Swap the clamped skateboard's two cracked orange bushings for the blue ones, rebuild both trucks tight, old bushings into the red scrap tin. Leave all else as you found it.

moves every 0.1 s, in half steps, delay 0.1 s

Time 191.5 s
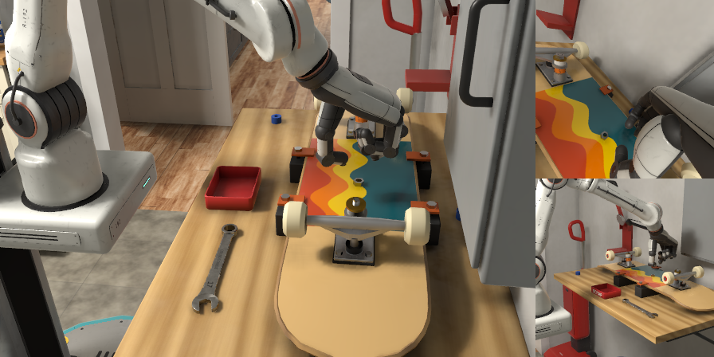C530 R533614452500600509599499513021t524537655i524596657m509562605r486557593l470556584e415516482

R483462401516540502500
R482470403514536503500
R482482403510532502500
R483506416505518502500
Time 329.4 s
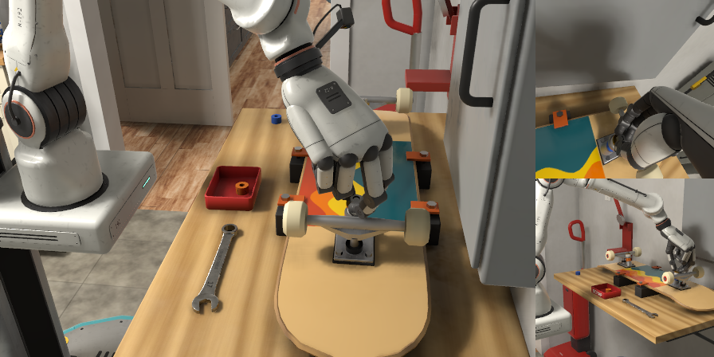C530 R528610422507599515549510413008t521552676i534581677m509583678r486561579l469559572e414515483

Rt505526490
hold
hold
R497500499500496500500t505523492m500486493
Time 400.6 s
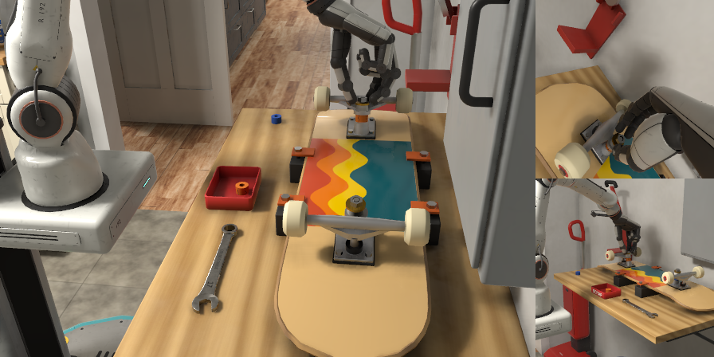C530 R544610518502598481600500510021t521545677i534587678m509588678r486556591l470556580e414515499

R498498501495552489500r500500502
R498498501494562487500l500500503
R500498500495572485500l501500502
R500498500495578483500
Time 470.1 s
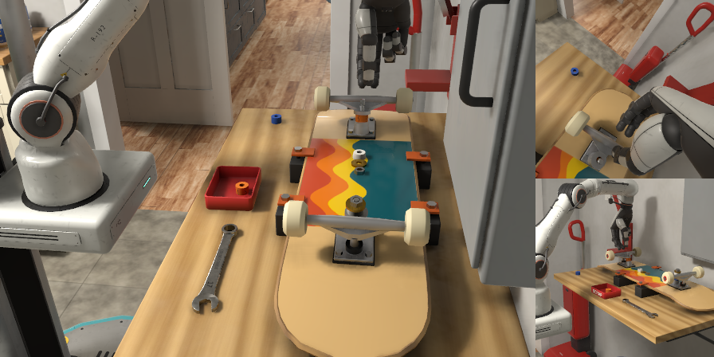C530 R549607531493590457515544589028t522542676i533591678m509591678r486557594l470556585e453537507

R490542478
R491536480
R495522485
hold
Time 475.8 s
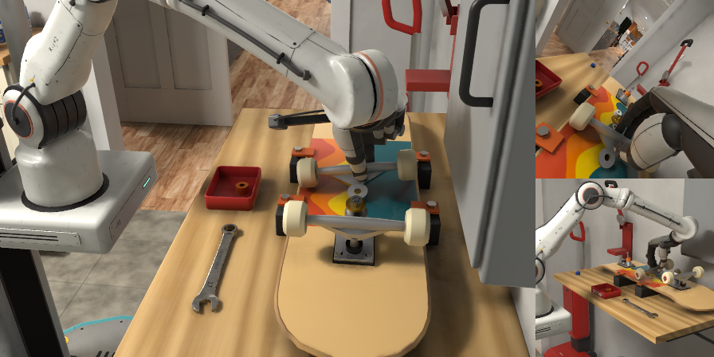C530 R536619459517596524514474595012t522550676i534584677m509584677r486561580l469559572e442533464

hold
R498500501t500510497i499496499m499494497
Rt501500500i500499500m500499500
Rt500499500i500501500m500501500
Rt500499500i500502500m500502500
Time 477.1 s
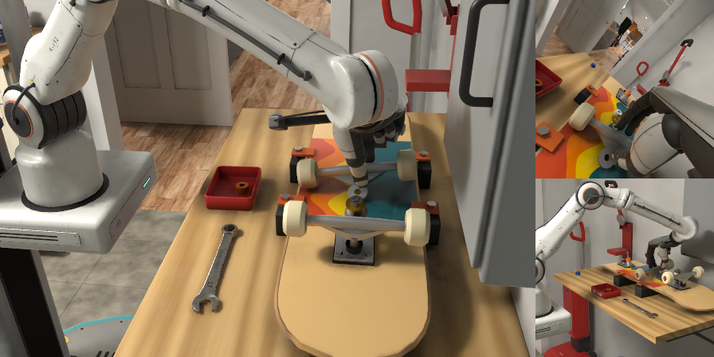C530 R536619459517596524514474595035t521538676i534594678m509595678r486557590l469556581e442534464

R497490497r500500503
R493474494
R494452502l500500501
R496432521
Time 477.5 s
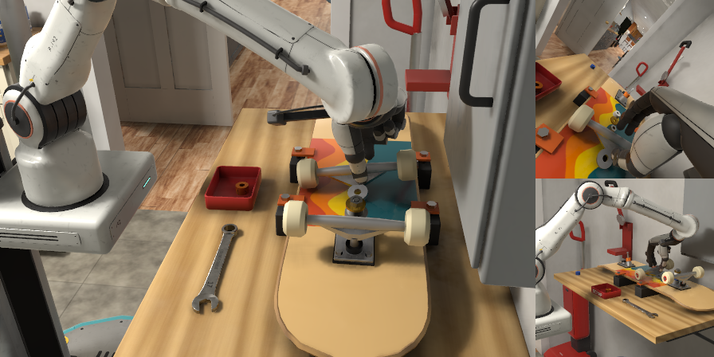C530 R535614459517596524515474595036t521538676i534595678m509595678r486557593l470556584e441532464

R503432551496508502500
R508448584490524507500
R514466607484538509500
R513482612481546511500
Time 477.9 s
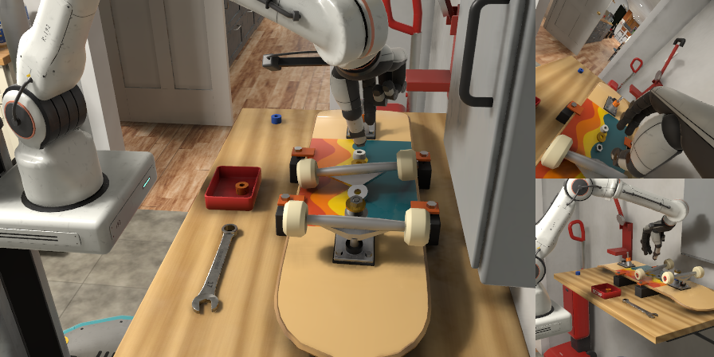C530 R537603474515598515531481593036t521538676i534595678m509595678r486557593l470556584e431523476

R515492609479550511500
R513494601480548509500
R512492593483544505500
R511494585485542505500
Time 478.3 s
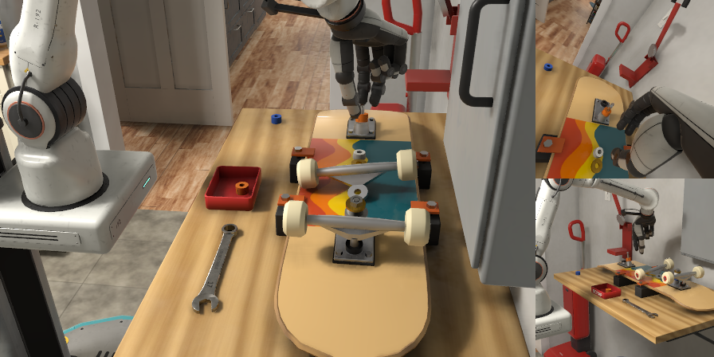C530 R540602495508600496562499578036t521538676i534595678m509595678r486557593l470556584e420516489

R511494580485538505500
R511496576485536505500
R511506571486534504500
R512530562488530503500
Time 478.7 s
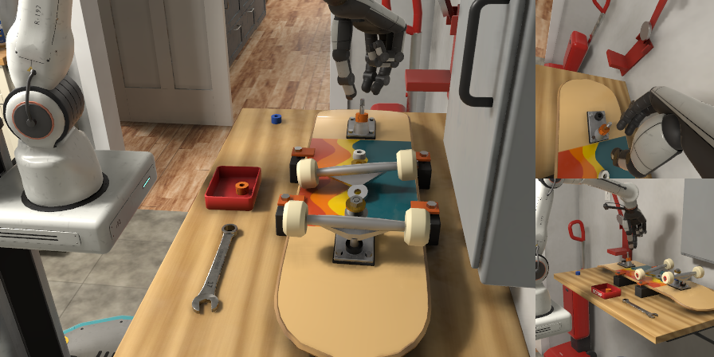C530 R543602511500599484581510558036t521538676i534595678m509595678r486557593l470556584e417515495

R509552546490522502500
R502568521
R498566501
R497550493
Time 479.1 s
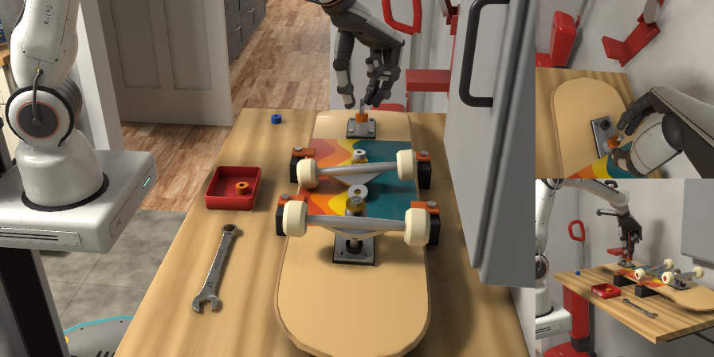C530 R544615516496598479586514549036t521538676i534595678m509595678r486557593l470556584e422517498

R498530494500500500500
R497514497500500500500
R497502499
hold
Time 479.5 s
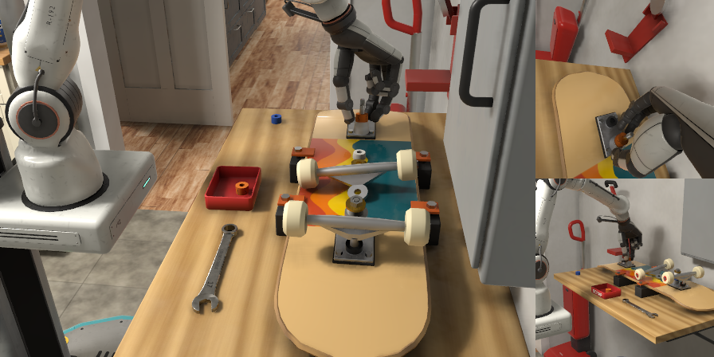C530 R544619516496598479586514549036t521538676i534595678m509595678r486557593l470556584e423517498

hold
hold
R497498497
R496496495
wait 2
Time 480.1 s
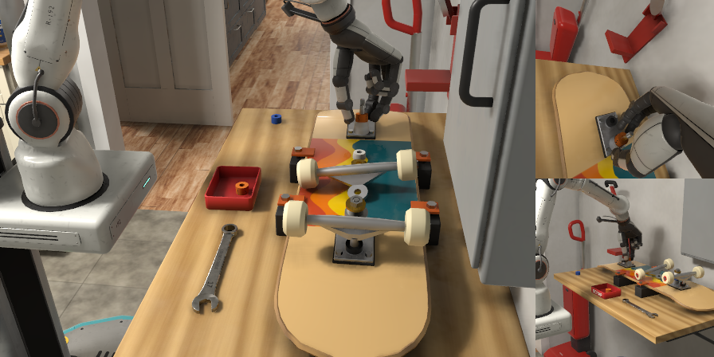C530 R544619516497598479586513549036t521538676i534595678m509595678r486557593l470556584e423517497

hold
Rt500504500i500495500m500495500
hold
Rt500504500i500495500m500495500
Rt500503500i500495500m500495500
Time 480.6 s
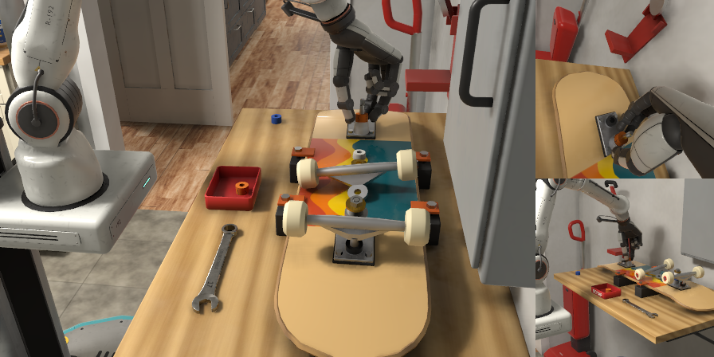C530 R544619516497598479586513549028t521541676i534590678m509591678r486557593l470556584e423517497

Rt500503500i500495500m500495500
Rt500503500i500495500m500495500
Rt500503500i500499500m499500500
Rt500503501m500501500
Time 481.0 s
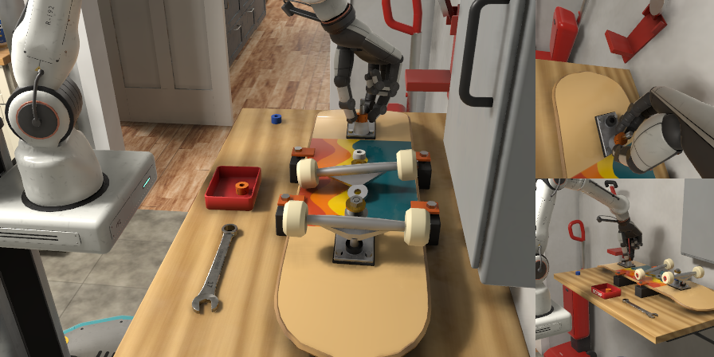C530 R544619516497598479586513549019t522545676i534586679m509586678r486557593l470556584e423517497

Rt500504500
Rt500505500
Rt500502499i500497499m500498499
Rt500505499i499495499m499496499r500500498l500500499
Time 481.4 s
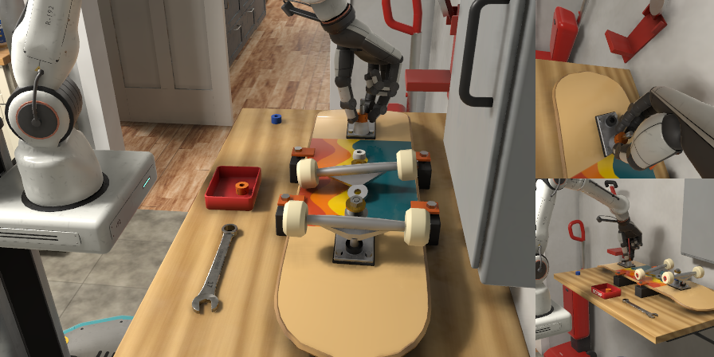C530 R544619516497598479586513549018t521547677i534586678m509588678r486557593l470556584e423517497

Rt501509497i499494498m499494498r500500496l501500496
Rt501510497r500500496l501501496
R498488501t501510497i499494498m500495498r500500496l501501496
R500470504r500500496l501501496
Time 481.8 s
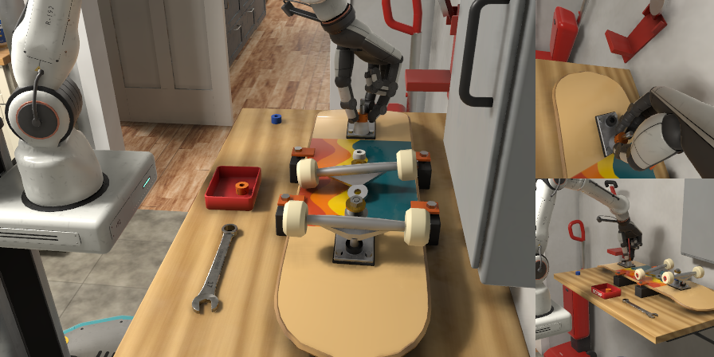C530 R544619516496598479586514549016t521548676i534585678m509586678r486557589l470556581e423517497

R499454507r500501496
R500448509r500501496l500501497
R500450509r499501496l500501497
R500448509
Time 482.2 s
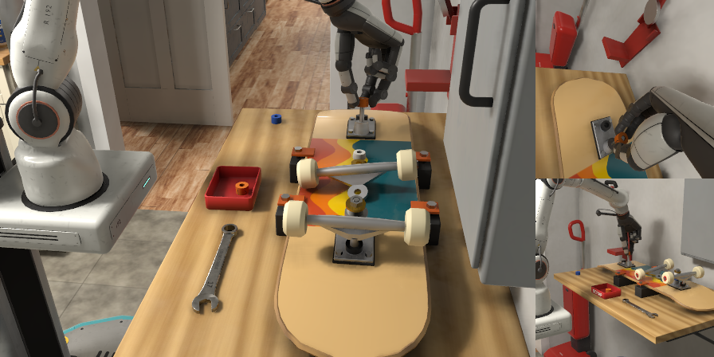C530 R544610517497598479586513549016t521548676i534584678m509586678r486558584l470558576e421516498

R483452501503494501500r499501497l500501497
R451460482505482502500
R420474461507472501500r500502498l500501498
R395494443510462502500
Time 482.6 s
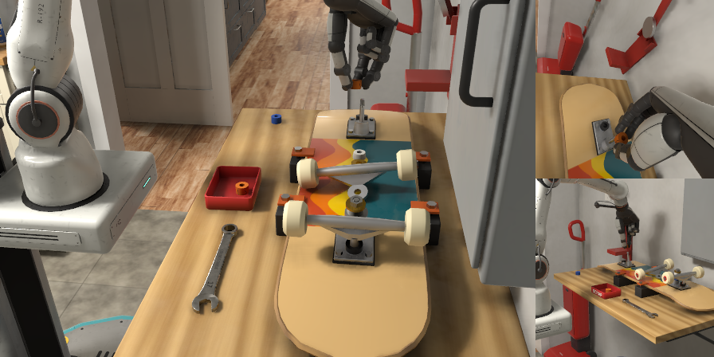C530 R535600515499598481580512559016t521548676i534584678m509586678r486559581l469559573e411514495

R385514434511458504500
R386528434511458506500r500502499
R385534434509458507500
R387540435509458507500
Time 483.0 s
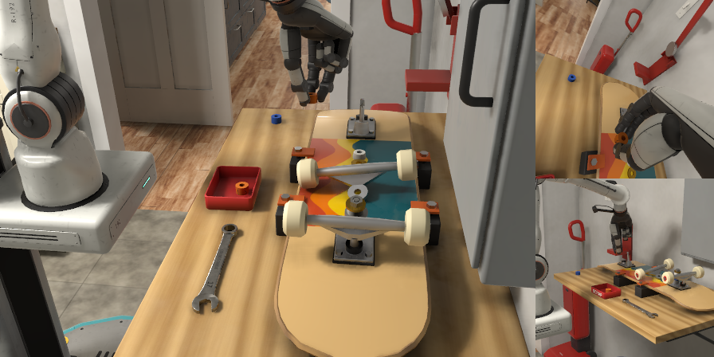C530 R514604503502599488560508580015t521548676i534584678m509586678r486561580l469559572e399512493

R387544435509458507500
R389546435510458509500
R392548438508460509500
R395554439508462508500
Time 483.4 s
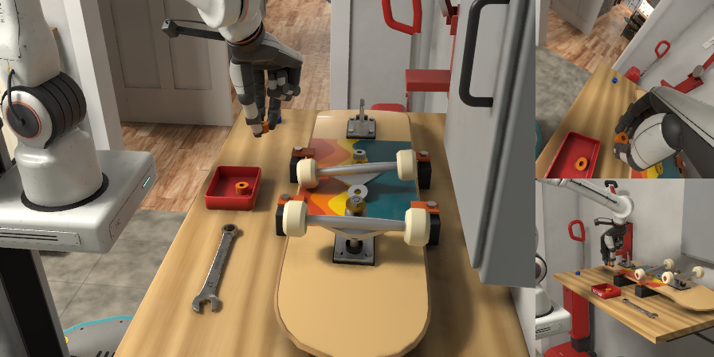C530 R488615489503600497529502596015t521548676i534584678m509586678r486562580l469559572e392512494

R413556450506468508500
R451554473503482507500
R480544489499492507500
R494524496
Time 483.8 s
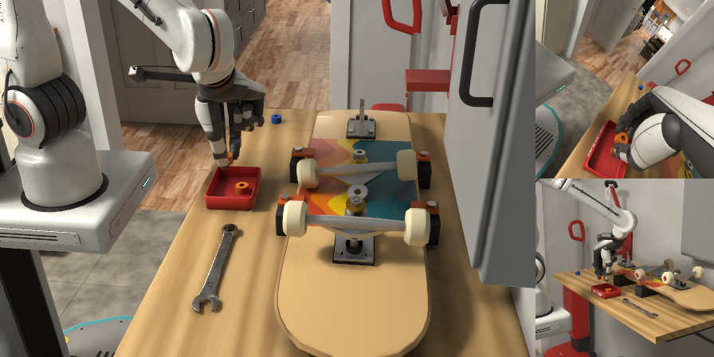C530 R475626482501600501514499599015t521548676i534584678m509586678r486562580l469559572e396512492

hold
hold
R497514499
R497528499
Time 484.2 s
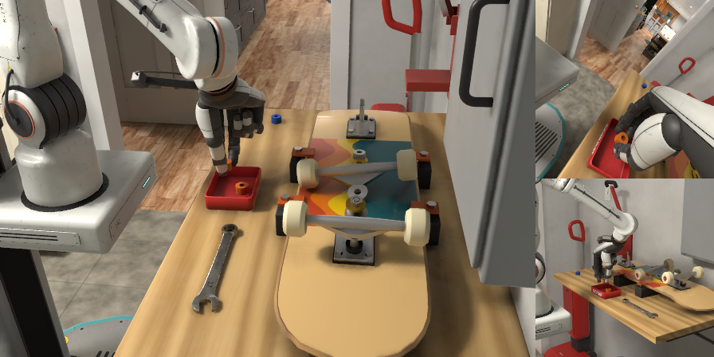C530 R475627482500600500513500599015t521548676i534584678m509586678r486562580l469559572e397512491

R497536499
R497538499502498499500
R499538498
R499534498
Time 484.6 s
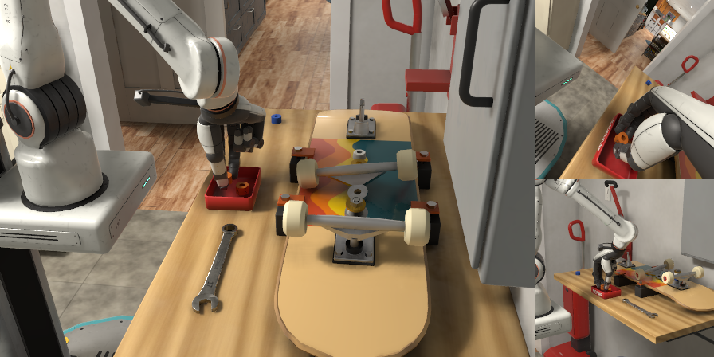C530 R475636482500600501512499599015t521548676i534584678m509586678r486562580l469559572e402512489

R498520501
hold
Rt502510498m500494498
R499498498
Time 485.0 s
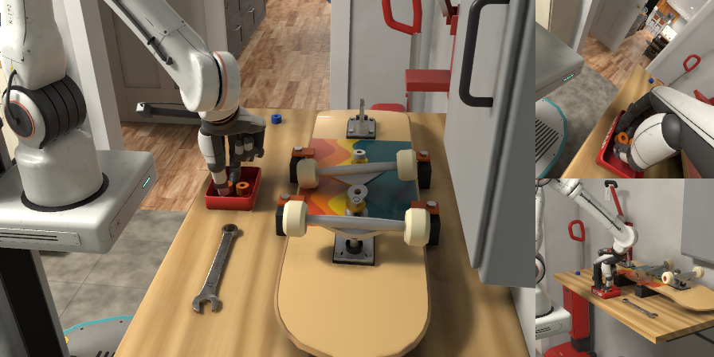C530 R475639482500600500512500599015t521548676i534584678m509586678r486562580l469559572e404513488

hold
hold
hold
R501500502
hold
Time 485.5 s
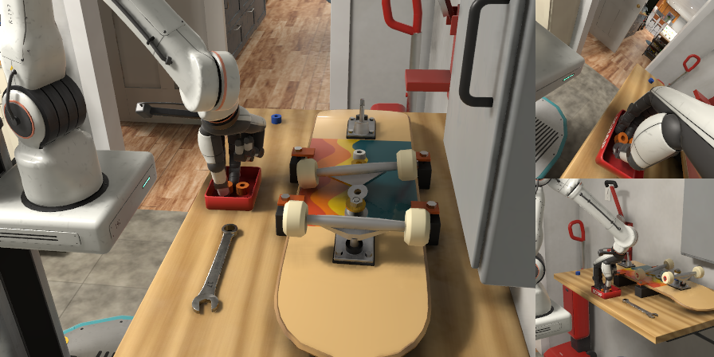C530 R475638482500600500512500599016t521548677i534584678m509586678r486562580l469559572e404513488

R500498500
R499498498
hold
Rt501505499i500498500m500497499
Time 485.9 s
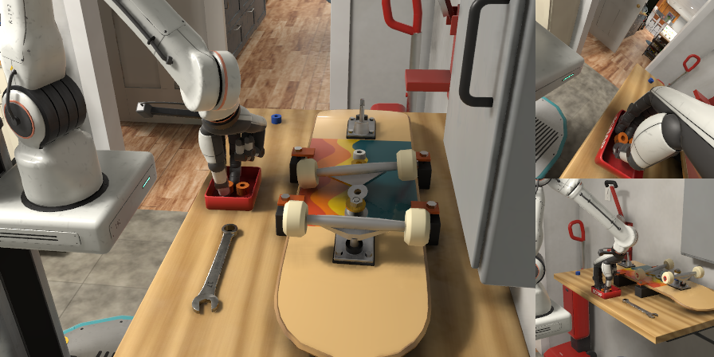C530 R475638482500600500512500599016t521548677i534584678m509586678r486562580l469559572e404513488

Rt500501500i500499500m500499500
Rt500499500i500501500m500501500
Rt500499500i500502500m500502500
Rt500498500i500503500m500503500
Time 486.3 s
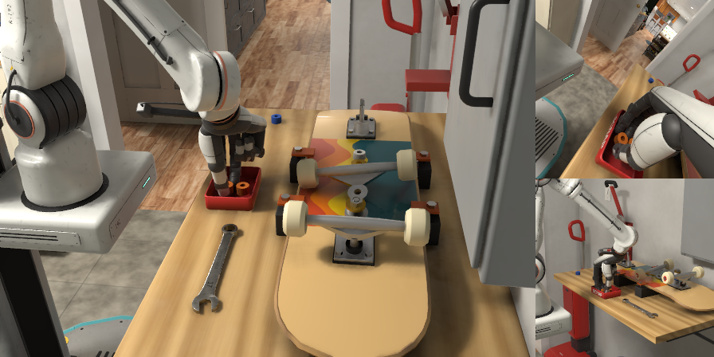C530 R475638482500600500512500599019t521546677i534586678m509587678r486562580l469559572e404513488

Rt500497500i500503500m500503500
Rr500499502l500499502
Rm500500499r500497504l501498505
Rm500499500r500499504l500498504
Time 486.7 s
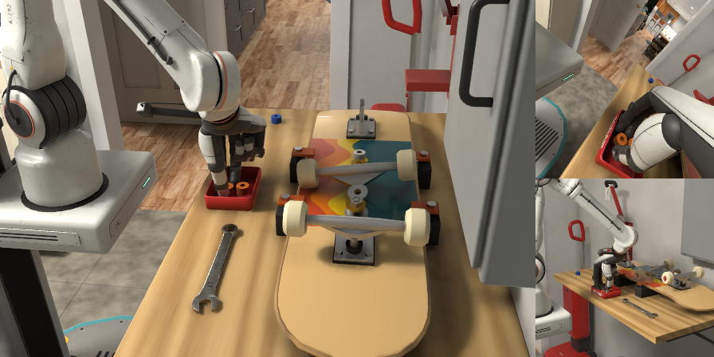C530 R475638482500600500512500599025t521543677i534589678m509590678r486560582l469558574e404513488

Rr500498509l501498507
R500490500t500500499l500499505
R500474500r499500505l500500504
R500462500r500500503l501500502
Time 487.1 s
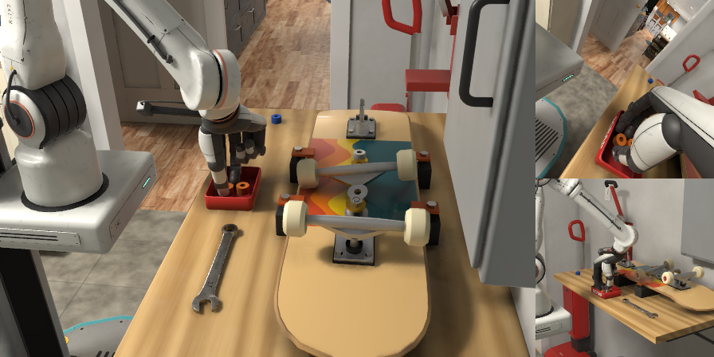C530 R475636482500600500512500599024t521543676i534589678m509589678r486558590l469556581e402512489

R497460499l501500502
R502458514500502500500r500499502l501500502
R512450543500504500500r500499502l500500502
R521458574499506503500l501499501
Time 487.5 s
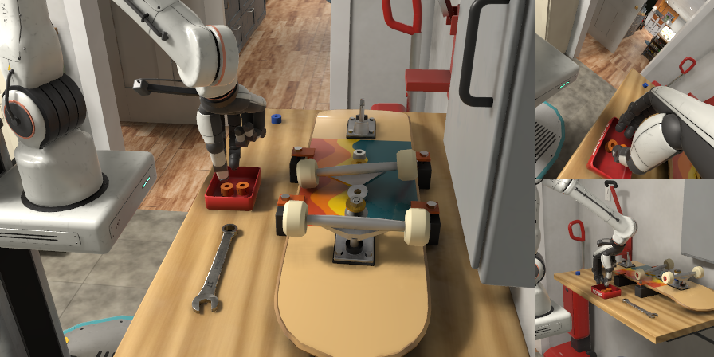C530 R476628484501600500514500599024t521543676i534589678m509589678r486558593l470556584e398512491

R528478601501506502500
R530494615502508499500
R532500619501510497500
R532498619501510497500
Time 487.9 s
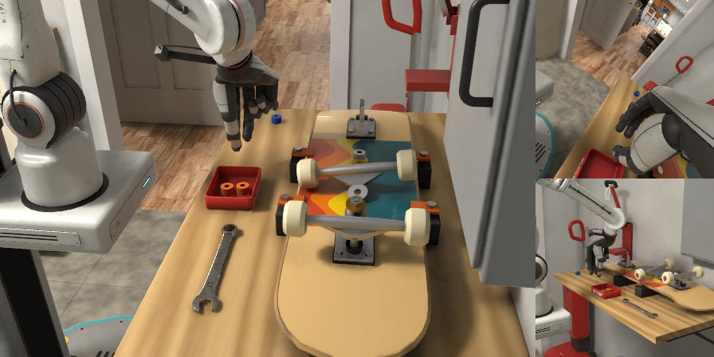C530 R482624506499600499519501598024t521543676i534589678m509589678r486557594l470555584e393512494

R532498619504508498500
R532498619506508498500
R533498616505510496500
R534498618503510497500
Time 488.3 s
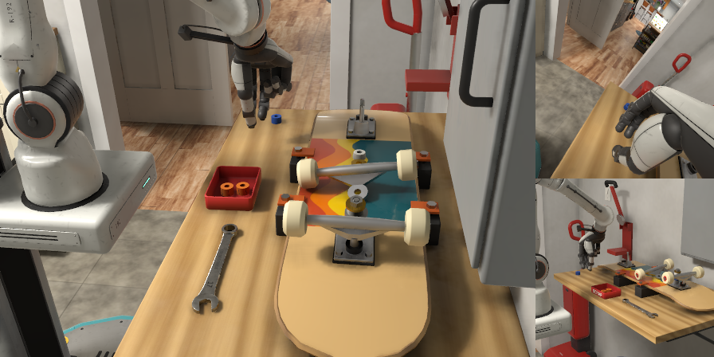C530 R490624532498600498525502597024t521543676i534589678m509589678r486557594l470555584e395512494

R531498617503508497500
R532504615505508496500
R531510611505510496500
R523522584
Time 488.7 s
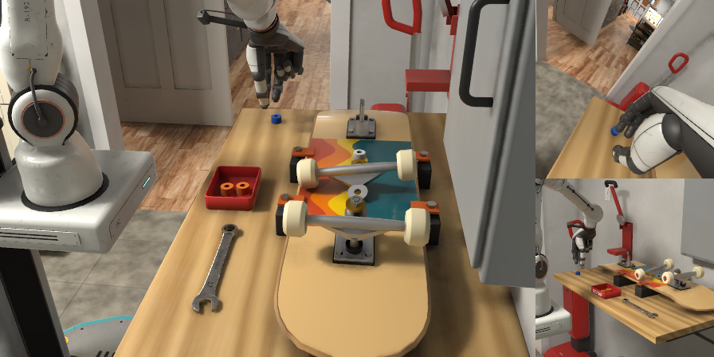C530 R497624557499600498531502595024t521543676i534589678m509589678r486557594l470555584e403512497

R512534543
R503534512506502498500
R500516500
hold
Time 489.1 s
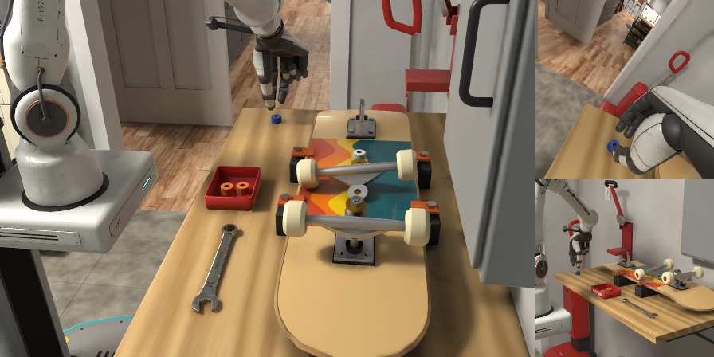C530 R499630566499600500533500594024t521543676i534589678m509589678r486557594l470555584e410514501

hold
hold
R500512496t500496501i500505500m500505500
R501524493
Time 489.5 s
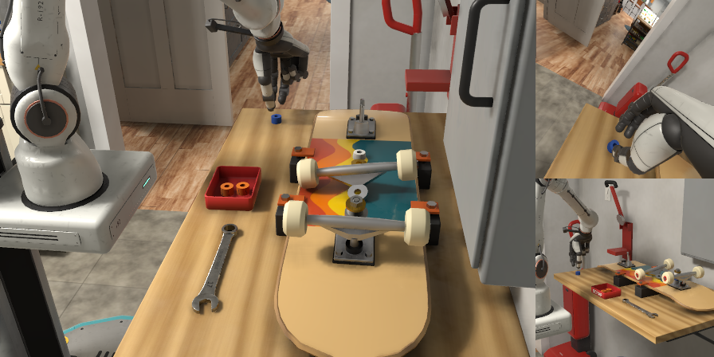C530 R500630566500600500534500594024t521543676i534589678m509589678r486557594l470555584e410514501

R501534493t500496500
R502536495
R501532497
R499522498
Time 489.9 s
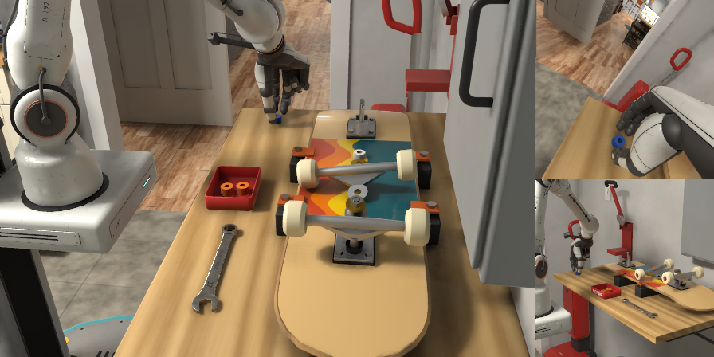C530 R500639566500600500533500594034t521539677i534594678m509594678r486557594l470555584e415515503

hold
R497502497
hold
hold
Rt501505501i500494500m500494500
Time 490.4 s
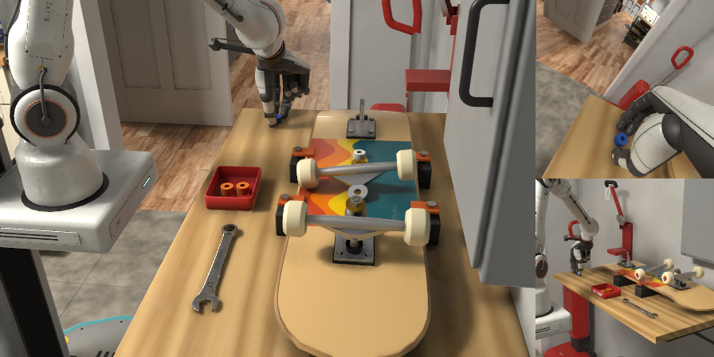C530 R500640566500600500533500594033t521539676i534594678m509594678r486557594l470555584e416515503

R499498498t500505500
Rt500506500i500494500m500494500
Rt500506500i500494500m500494500
Rt500505500i500494500m500494500
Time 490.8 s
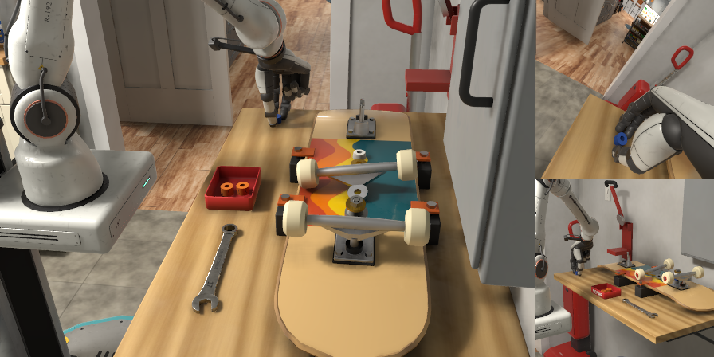C530 R500640565500600500533500594021t521544677i534586678m509586678r486557594l470555584e416515503

Rt500506500i499494500m500494500
Rt500501499i499493499m500499499
R497500499t500506498i499498499m500497498r500500499
Rt501510497i499497498m500496497r500501497l500501497
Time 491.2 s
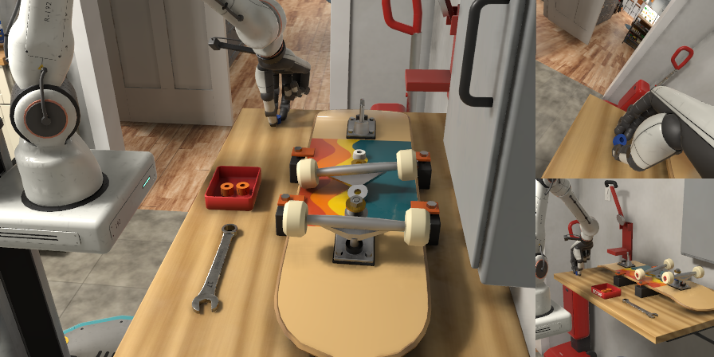C530 R500640566500600500534500594017t521544677i534581679m509584678r486557594l470555584e416515503

Rt502514496i499497498m499495498r500500496l501500496
Rt502513497r500500496l501501496
Ri499495499r500500496l501501496
Rm500494498r499500496
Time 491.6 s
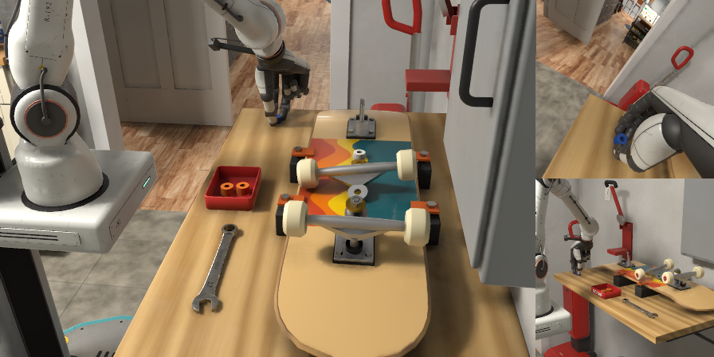C530 R500640566500600500533500594015t521547676i534583678m508583678r486557589l470556580e416515503

Ri499494498r499501496l500501497
Rr500501496l500501497
hold
R499486498r500501496l500501497
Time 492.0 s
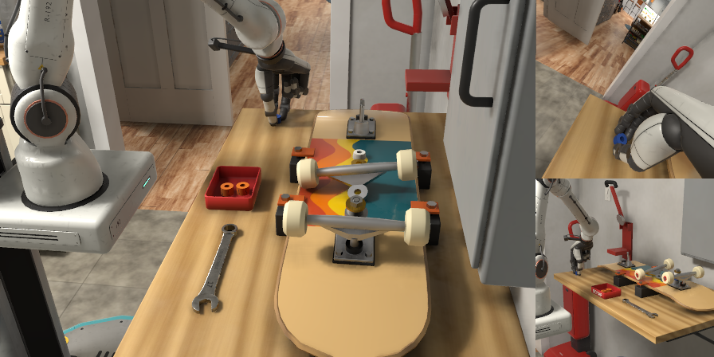C530 R500640566500600500534500594015t521547677i534583678m509583678r486558584l470558576e416515503

R499466498
R504436494499502498500
R512410486497506499500r499502498l500501499
R525400472496512500500
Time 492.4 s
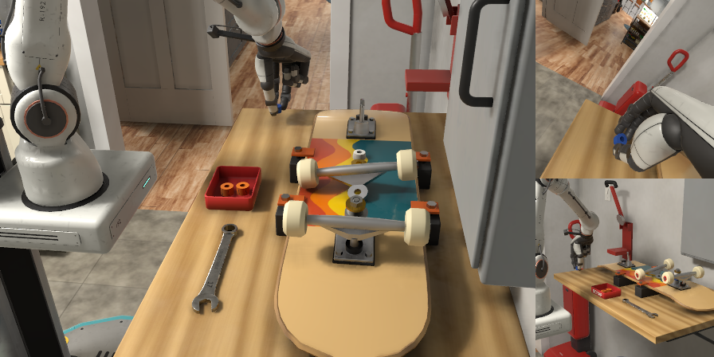C530 R501628564501600500535500594015t521547677i534582678m509583678r486559581l469559573e409514500

R544404455494520501500
R559410440491528500500
R568416431489530500500
R575430426488532498500
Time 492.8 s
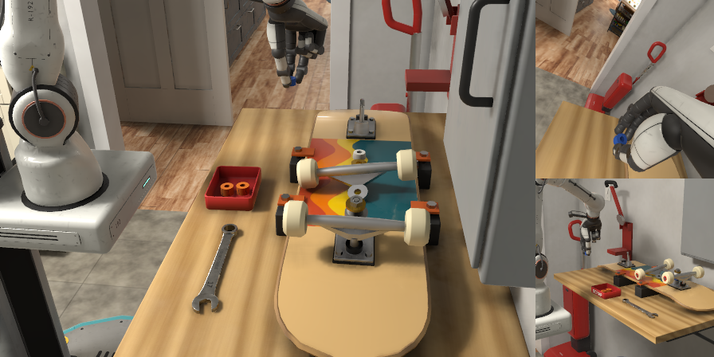C530 R511610555501600495549504587015t521547677i534582678m509583678r486560580l469560573e405513498

R582448419488536497500
R586466413486540497500
R590476411486540497500
R590484411486540497500
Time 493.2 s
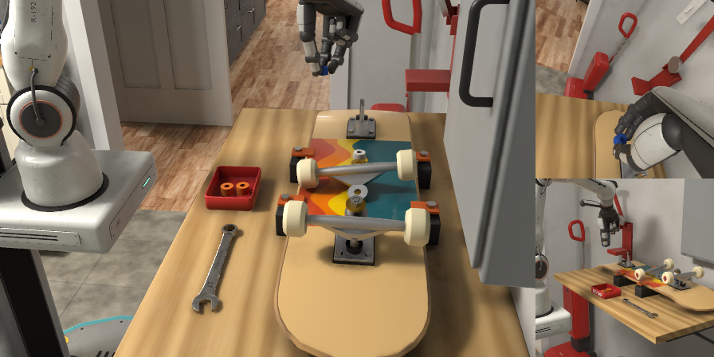C530 R529600537499599487571510570015t521547677i534582678m509583678r486560580l469560573e409513498

R586492413485538496500
R565506428487528495500
R530528454494514496500
R506532478497506497500
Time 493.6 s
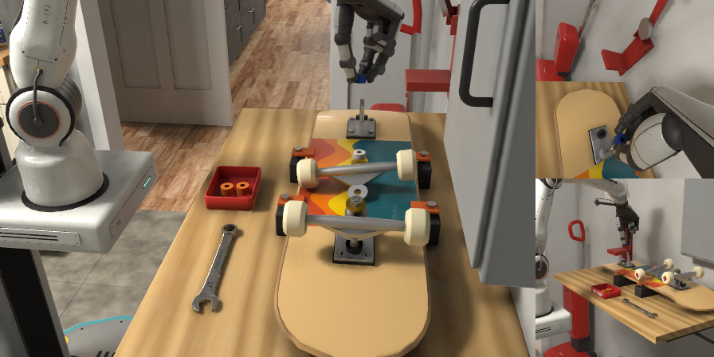C530 R544600520496598480585514550015t521547677i534582678m509583678r486560580l469560573e419516498

R496518491
hold
hold
hold
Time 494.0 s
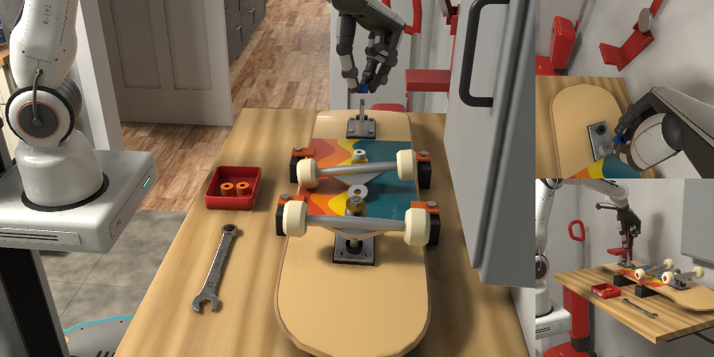C530 R544604519496598480586514549015t521547677i534582678m509583678r486560580l469560573e420516498

R498508496500498496500
R499518494501498493500
R498520494
R498520494
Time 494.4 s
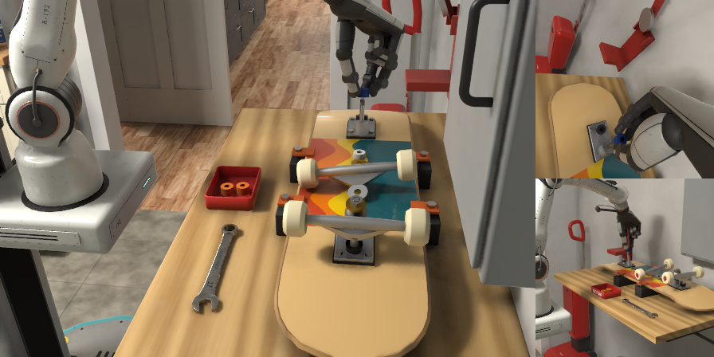C530 R545607518499598480586511550015t521547677i534582678m509583678r486560580l469560573e419516498

R497530493
R495544489
R495544489
R496538491
